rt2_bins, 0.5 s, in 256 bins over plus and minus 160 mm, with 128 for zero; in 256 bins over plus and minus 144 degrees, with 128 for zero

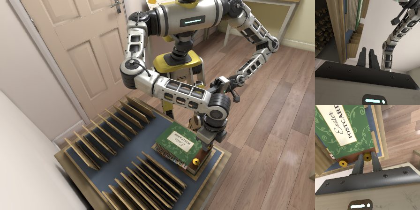R 532 -106 83, 0 0 -100, -46 89 0, 23. L 320 -21 123, 22 -97 2, 6 4 100, 10. Base. Camera 804 -340 642, -69 14 -71, 28 96 -7

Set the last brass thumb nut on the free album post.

0 128 128 125 128 128 111 255 128 128 128 128 128 128 232 128 128 128
